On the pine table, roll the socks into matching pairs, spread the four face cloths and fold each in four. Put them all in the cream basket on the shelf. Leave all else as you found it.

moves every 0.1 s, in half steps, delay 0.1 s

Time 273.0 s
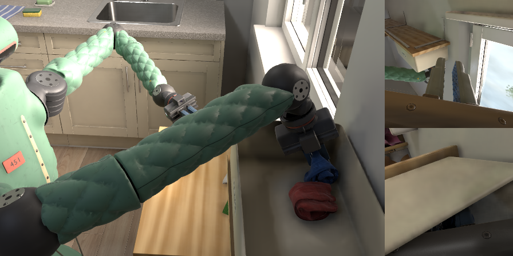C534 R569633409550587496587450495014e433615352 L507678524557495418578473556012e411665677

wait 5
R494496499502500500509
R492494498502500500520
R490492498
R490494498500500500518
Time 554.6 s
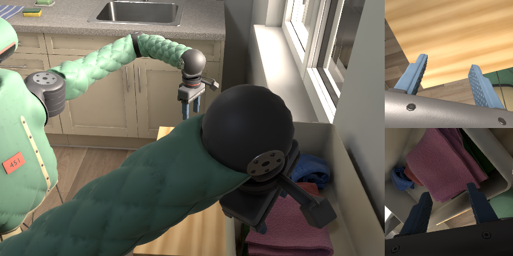C534 R525600347528588537446547430050e408625325 L501696559500600500445500416059e438670665

R479432551480514516500e503400554
R479440544480514516500e502404558
R487460528487510509500e508438543
R492486506495504503500e511480521
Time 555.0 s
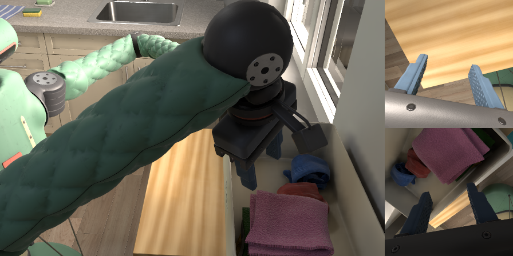C534 R522587356521595524436532430050e406606333 L501696560500600500445500416059e438670665

Re515500508
hold
R493496502500500500500
R482496524497504503500e496484509
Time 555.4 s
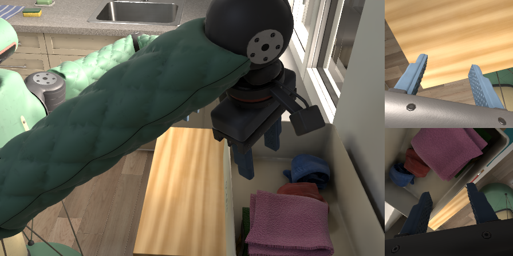C534 R522586356520596521434529430050e406604335 L501696559500600500445500416059e439670665

R468498546495510505500e484474506
R456498563494512507500e481476504
R452502571494512507500e476468506
R451504575494512507500e477466509
